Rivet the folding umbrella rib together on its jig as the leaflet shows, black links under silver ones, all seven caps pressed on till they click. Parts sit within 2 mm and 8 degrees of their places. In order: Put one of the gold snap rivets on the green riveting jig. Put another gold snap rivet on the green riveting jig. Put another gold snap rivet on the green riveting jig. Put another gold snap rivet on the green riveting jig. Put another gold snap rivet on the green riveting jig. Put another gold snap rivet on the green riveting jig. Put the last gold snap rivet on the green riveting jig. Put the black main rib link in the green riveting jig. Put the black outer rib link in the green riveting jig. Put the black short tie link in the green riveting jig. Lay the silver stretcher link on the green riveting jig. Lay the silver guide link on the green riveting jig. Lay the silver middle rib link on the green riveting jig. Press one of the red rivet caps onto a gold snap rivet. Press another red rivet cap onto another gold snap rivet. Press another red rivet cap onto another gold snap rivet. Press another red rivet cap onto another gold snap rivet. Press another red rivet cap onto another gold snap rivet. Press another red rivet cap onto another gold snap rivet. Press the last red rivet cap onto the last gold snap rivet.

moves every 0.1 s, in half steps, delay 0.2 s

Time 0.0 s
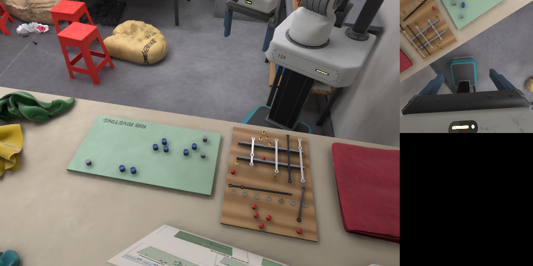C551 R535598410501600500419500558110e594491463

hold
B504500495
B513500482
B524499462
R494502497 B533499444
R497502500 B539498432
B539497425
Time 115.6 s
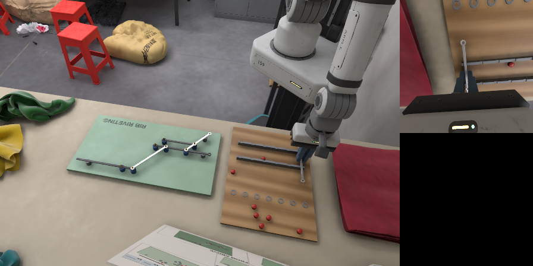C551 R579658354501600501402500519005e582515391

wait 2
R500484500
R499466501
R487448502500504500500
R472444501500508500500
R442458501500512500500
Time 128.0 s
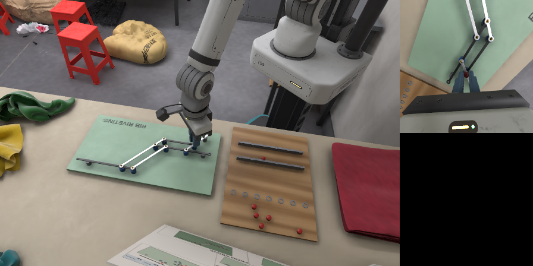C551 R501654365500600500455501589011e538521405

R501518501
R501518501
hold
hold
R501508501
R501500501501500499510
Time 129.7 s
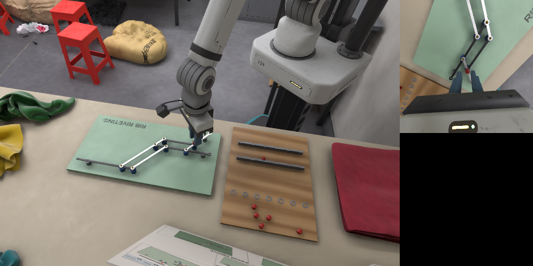C551 R503648362501600500455501589020e543517406

R567498425
R568500424
R567500425
R567500425
R568500427
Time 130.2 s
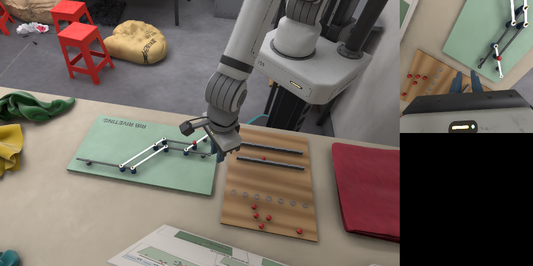C551 R520646343501600500455500589020e552519396

R569500425499500501500
R568500424
R565502427
R561510431
R556520440
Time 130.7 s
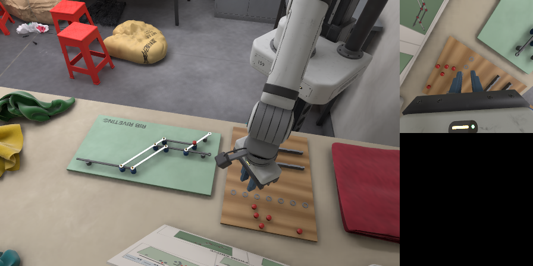C551 R538646322500600500455500589020e562525385

R539532457
R520538475
R507530490
R503516497
hold
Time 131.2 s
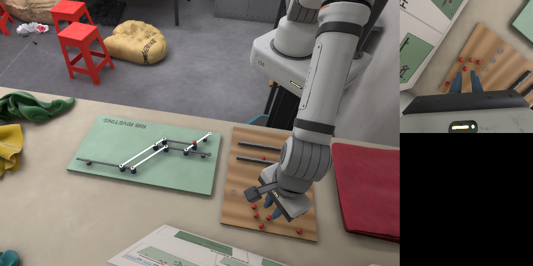C551 R548653310500600500455500589020e566533377

hold
hold
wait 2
R500516500
R500530500
R500532500501502499500
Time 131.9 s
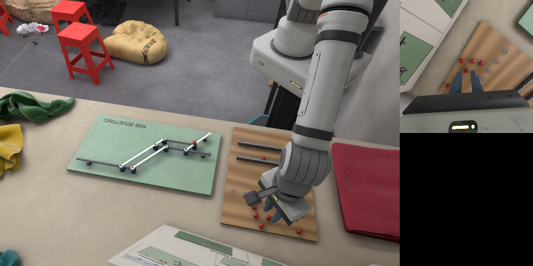C551 R549655310500600500455500589020e566534377

R500520500
R500510503
R501506501
R500502500
hold
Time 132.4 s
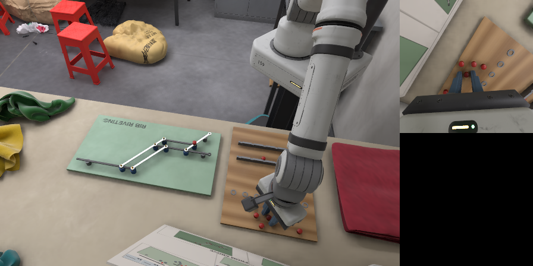C551 R549661310501600500456500590020e565538375

R500498500500500500480
hold
hold
hold
hold
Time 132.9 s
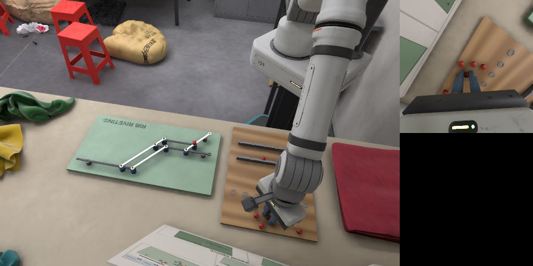C551 R549661310501600501456500590012e565538375

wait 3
R500484500
R499466501
R495446506
R486436512
R463446534
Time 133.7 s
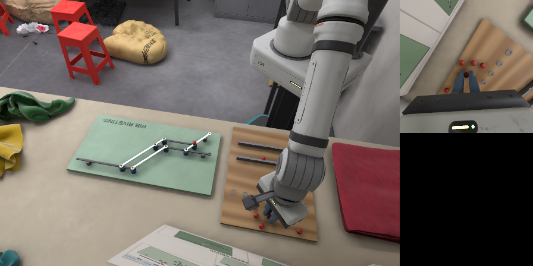C551 R548656311501600500456500590011e566533377

R440466556
R425486567
R422496569
R422500569
R422500569
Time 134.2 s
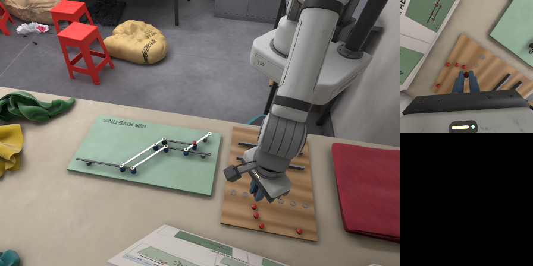C551 R533646325501600500456500590011e558524387

R422498569
R422498569
R423500571
R423500571500500503500
R426500565
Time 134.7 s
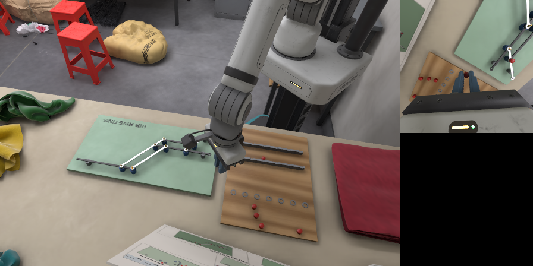C551 R514646342501600500456500590011e547521397

R434502559
R447508549
R460512534
R477514519
R490510507
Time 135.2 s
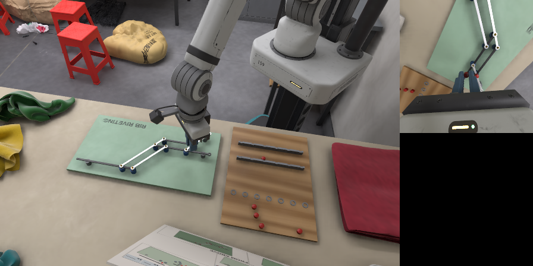C551 R496648358500600500456500590011e538521404

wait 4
R500500500
hold
hold
R500512500
R500524500500500497500
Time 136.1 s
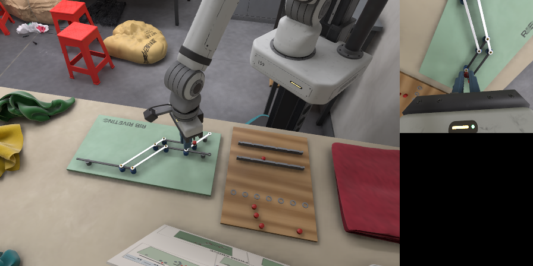C551 R494649359500600500456500590011e537521404

R500526500
R500522500
R503516500
R503514500
R501516501
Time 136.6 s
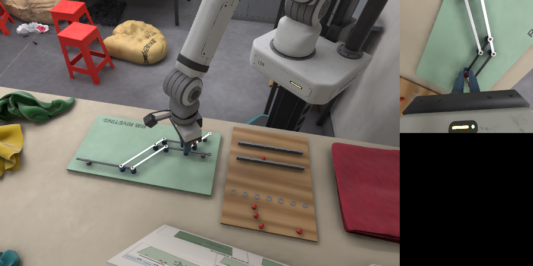C551 R494654359501600500456500590011e535525403

R501520501
hold
hold
hold
R501508501
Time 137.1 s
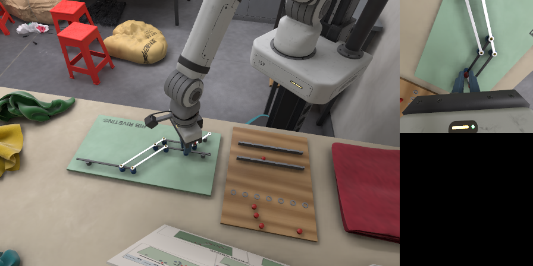C551 R494655359501600500456501590011e535525402

R501500501500500500510
R501498501500500500509
hold
hold
R500500500
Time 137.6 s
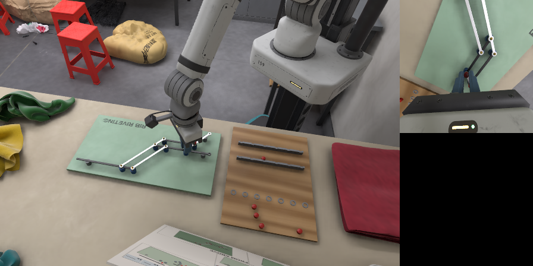C551 R495654359501600500456501590020e535525403

hold
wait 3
R500484500
R503468497500498500500
R518460484500494500500
R538462467500488500500
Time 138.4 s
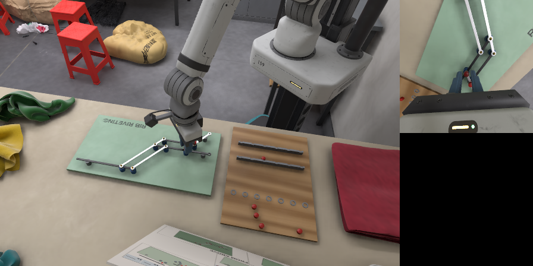C551 R495650359501600500455501589020e536523404

R558476450500482500500
R570490437500476500500
R575498431500472500500
R577500432500472500500
R575500433500474500500
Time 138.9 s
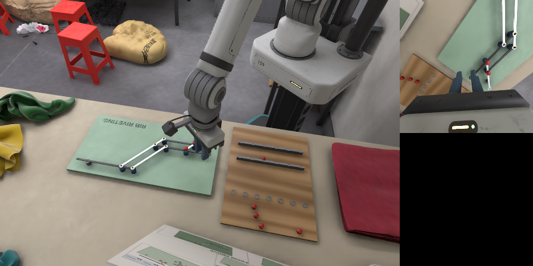C551 R512646343500600500437500578020e546520398

R575500433500474500500
R575500433500472500500
R575502433500472500500
R571510438499472499500
R563520444499474499500
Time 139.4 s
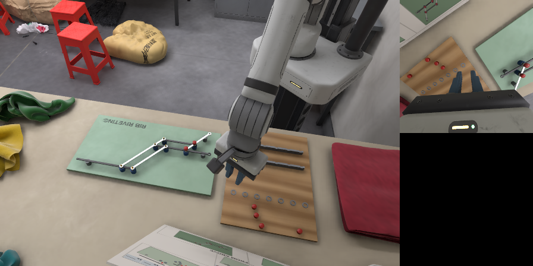C551 R530646327500600501421499562020e557524388

R544532462500476500500
R523538478500480500500
R508530491499486499500
R503516497499492499500
R501506501
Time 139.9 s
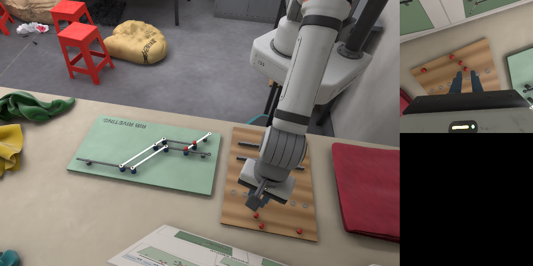C551 R540654317500600500410500544020e561531381

hold
hold
hold
hold
R500514500
R500528500
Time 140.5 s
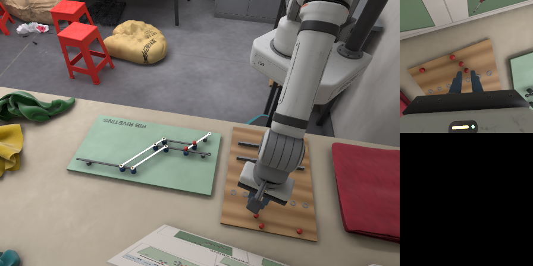C551 R540655318500600500410500543020e561531380

R500530500
R500520500
R500510500
R500506500
hold
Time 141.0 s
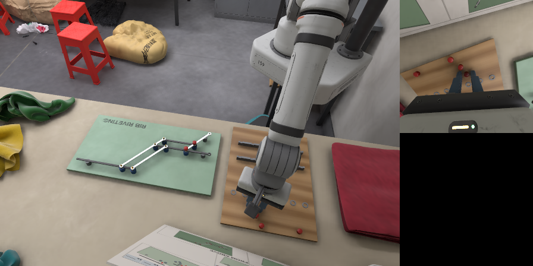C551 R540660318500600500410500543020e560535378

hold
R500500500500500500480
hold
hold
hold
hold
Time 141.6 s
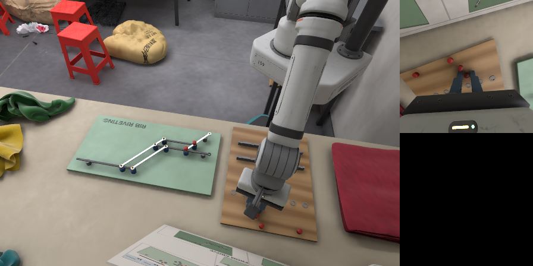C551 R540661317500600500410500543012e560535378

hold
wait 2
R501484501
R500464503
R495444506
R485436510
